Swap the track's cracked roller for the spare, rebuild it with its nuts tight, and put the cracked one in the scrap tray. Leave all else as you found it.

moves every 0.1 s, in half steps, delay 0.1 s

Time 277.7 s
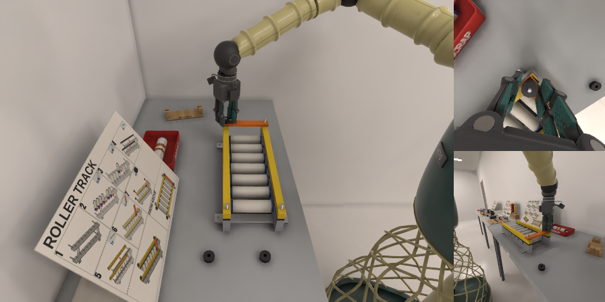C539 R503639466500600500579500561037e604540516

R500500500500398500500e501510502
R501498498502396501500e499510502
R501500498502396501500e499512502
R498500499500396500500e499512502
R500500500501396498500e501510502
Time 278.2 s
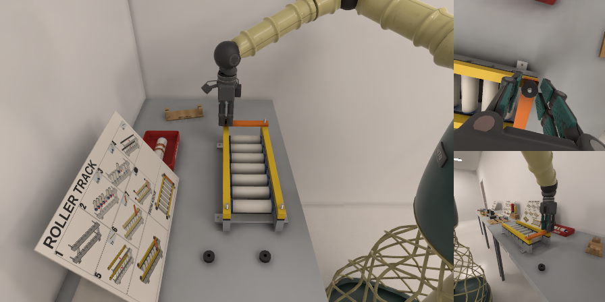C539 R503639466500600500494500600037e605542517

R501498498502396501500
R501500498502398501500e503508503
R501498498500398500500
R500500500501396498500e501510502
R498498499502396501500
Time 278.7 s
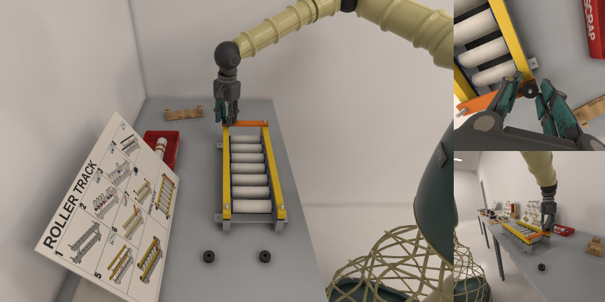C539 R503639466500600500419500559037e606544518

R501500498502398501500e503508503
R501500498500398500500
R500500500500396500500e503510503
R500500500500396500500
R501500498500396500500e503510503
